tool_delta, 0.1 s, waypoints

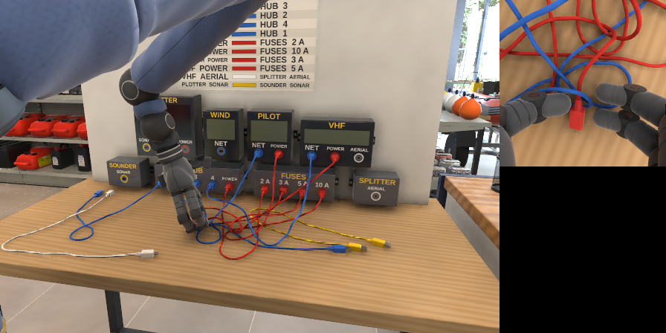R -123 390 832, 34 94 -2, 5 -4 -100, 24, tips 0 -24 159, 15 23 160, -15 23 160. Base. Camera 413, 0 28 96, 100 0 0

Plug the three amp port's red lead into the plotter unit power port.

R499500503501499499501t500500500i500500500m500500500
